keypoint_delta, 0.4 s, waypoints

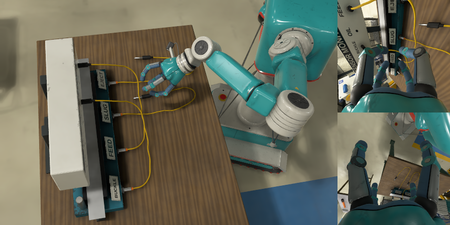R 270 793 1079, 0 100 0, -24 0 -97, 126, tips 0 -73 123, 72 0 123, 0 72 123, -72 0 123. L -6 977 657, -76 63 -16, 29 55 78, 36, tips 0 25 123, 24 0 123, 0 -24 123, -25 0 123. Camera 1131, 5 87 50, 100 -6 0

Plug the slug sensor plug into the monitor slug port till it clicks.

R500500500500500500500500500 L533570541496495484505499490t500500500i500500500m500500500r500500500
